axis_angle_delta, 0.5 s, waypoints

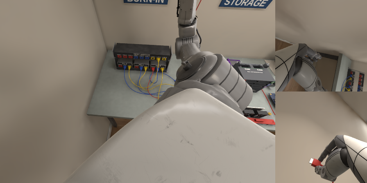R 366 -752 735, 53 -75 -40, -34 -62 71, 4, tips 17 37 133, 18 67 134, 7 49 68, -12 46 60. L 206 226 51, 33 -93 15, -67 -11 74, 104, tips 9 10 133, 25 -112 135, 6 -113 135, -11 -113 131. Base. Head -47 59. Camera 99 -51 751, 36 -38 -85, -73 -69 0

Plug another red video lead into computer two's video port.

right position: 11.5 11.8 0.8; rotation: -0.12 0.25 0.96 32.6; gripper: 0.0; thumb: 0.2 3.2 -1.5; index: 0.5 -3.3 -1.6; middle: 0.0 -0.1 0.0; ring: 0.0 0.0 0.0
left position: 0.0 0.0 0.0; rotation: -1.00 0.06 0.00 0.1; middle: 0.0 0.0 0.0
base: 0.0 0.0 0.0
